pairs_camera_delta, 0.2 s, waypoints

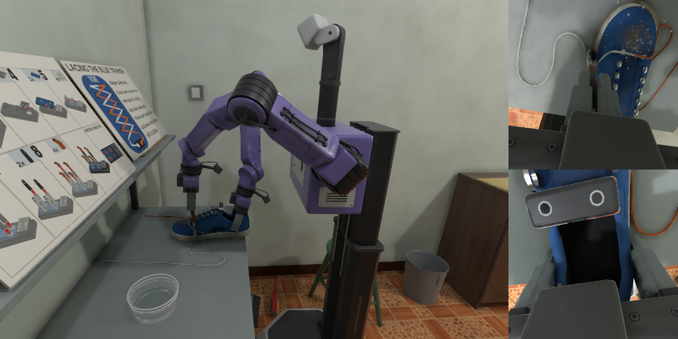R -76 204 1045, -31 91 26, -11 -31 94, 72. L -216 123 925, -9 92 37, -18 -38 91, 9. Base. Camera 567, 2 -95 -31

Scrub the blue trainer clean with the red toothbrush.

R: position x=+0 y=+7 z=+2 rotation rx=+0.2 ry=-0.8 rz=-1.0 grip=-10 | L: position x=-4 y=+0 z=+1 rotation rx=+1.5 ry=-2.7 rz=-1.0 grip=-9 | base forward=+0 left=+0 turn_left=+0.0
